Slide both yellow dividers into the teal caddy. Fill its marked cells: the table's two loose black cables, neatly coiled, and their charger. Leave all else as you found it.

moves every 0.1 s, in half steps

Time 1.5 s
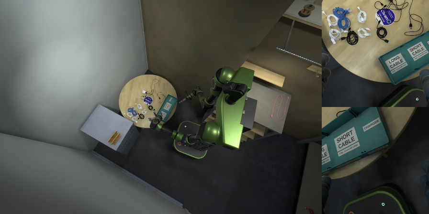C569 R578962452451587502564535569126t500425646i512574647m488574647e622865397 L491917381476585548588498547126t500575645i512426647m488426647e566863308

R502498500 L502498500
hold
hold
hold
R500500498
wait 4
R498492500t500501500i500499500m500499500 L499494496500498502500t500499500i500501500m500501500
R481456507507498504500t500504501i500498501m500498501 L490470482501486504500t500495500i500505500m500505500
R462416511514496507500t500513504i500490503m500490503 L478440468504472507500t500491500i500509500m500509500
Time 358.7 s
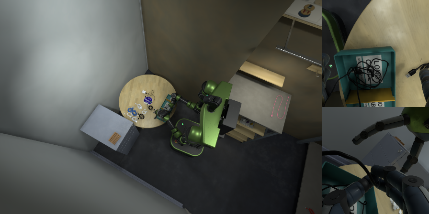C569 R519965412429509430448426543000t500497645i512502646m488505648e616925408 L499962396500600500421500562126t500575646i512426647m488426646e564925317

L511436434
L509454453
hold
hold
hold
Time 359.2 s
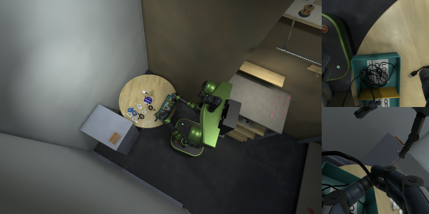C569 R519965412429509430448426543000t500497645i512502646m488505648e616925408 L501954387500600500421500562126t500575646i512426647m488426646e567925313

L500498500
hold
R495500503507500503500
R481502508517500504500
R470504513528502504500
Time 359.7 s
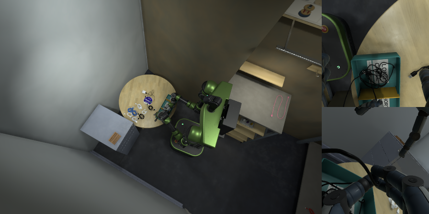C569 R518966413429512431449423539000t500497645i512502646m488505648e616925408 L501953387500600500421500562126t500575646i512426647m488426646e567925313

R464504515534502504500
R465504517536502504500
R468504514538500505500
R474508512540498505500
R478512509542494502500
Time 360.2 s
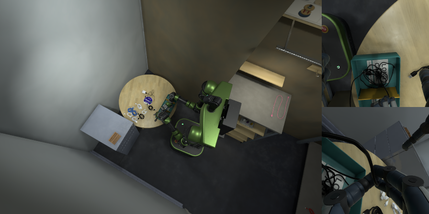C569 R511968416428528436452414517000t500497645i512502646m488505648e615925409 L501953387500600500421500562126t500575646i512426647m488426646e567925313

R481514508544492502500
R483518506546490502500
R487518505546490502500
R488520503546488502500
R490518502546488502500
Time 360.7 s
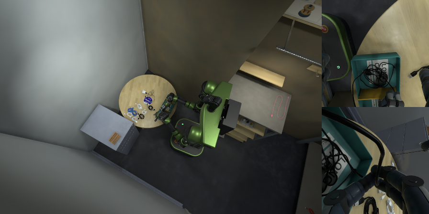C569 R508972418432545442453413488000t500497645i512502646m488505648e614925410 L501953387500600500421500562126t500575646i512426647m488426646e567925313

R490520502546488502500
R492516502539492501500
hold
hold
hold
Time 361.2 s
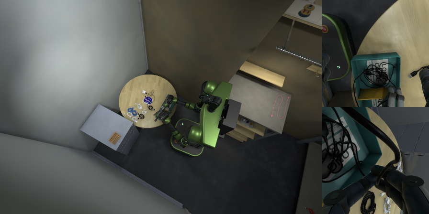C569 R506975418435557450454418465000t500497645i512502646m488505648e615925410 L501953387500600500421500562126t500575646i512426647m488426646e567925313

hold
R492504492508488506500
R484512485513478511500
R476518479518468514500
R478520476518466514500
R481520474516466515500
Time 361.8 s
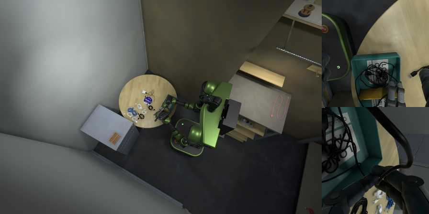C569 R503978415439557445466419452000t500497645i512502646m488505648e613925411 L501953387500600500421500562126t500575646i512426647m488426646e567925313

R485518471516468515500
R489520470514468515500
R491518469514470515500
R495514479509478510500
hold
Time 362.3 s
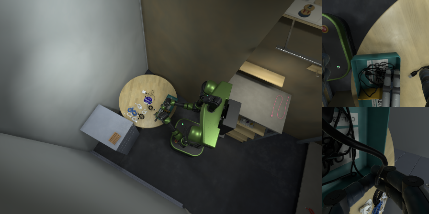C569 R500982409446557438487422439000t500497645i512502646m488504647e611925412 L501953387500600500421500562126t500575646i512426647m488426646e567925313

hold
hold
hold
hold
R503504497505500497500
